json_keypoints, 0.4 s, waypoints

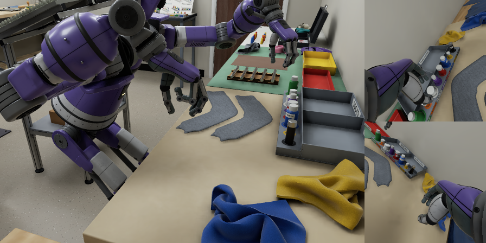R 390 -379 184, 0 0 -100, 97 22 0, 32, tips 15 23 125, 23 70 125, 6 70 126, -10 41 66. L 594 110 183, 0 0 -100, -80 60 0, 40, tips 15 -19 125, 24 -74 126, 6 -74 125, -10 -40 66. Base. Camera 571 -961 455, -27 85 -45, 95 30 0
{"right": {"points": [390.3, -379.0, 304.0, 364.8, -385.2, 184.1, 415.7, -373.4, 184.0], "thumb": [14.7, 22.9, 124.7], "index": [23.3, 69.8, 125.3], "middle": [5.9, 70.4, 125.5], "ring": [-9.8, 40.6, 66.1]}, "left": {"points": [593.4, 109.7, 302.9, 569.9, 128.0, 182.8, 618.0, 91.6, 183.0], "thumb": [14.6, -18.8, 124.7], "index": [23.9, -74.3, 125.5], "middle": [6.5, -74.0, 125.4], "ring": [-9.9, -40.1, 66.1]}, "base": [0.0, 0.0, 0.000]}

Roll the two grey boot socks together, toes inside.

{"right": {"points": [390.4, -379.0, 304.2, 365.9, -385.1, 184.2, 416.0, -373.7, 184.3], "thumb": [14.8, 22.9, 124.7], "middle": [5.9, 70.6, 125.6], "ring": [-9.8, 40.5, 65.5]}, "left": {"points": [593.3, 108.7, 302.5, 569.8, 127.2, 182.3, 618.8, 90.7, 182.6], "thumb": [14.7, -18.7, 124.7], "middle": [6.5, -74.0, 125.5], "ring": [-9.9, -40.1, 66.2]}, "base": [-60.6, 14.4, -0.040]}
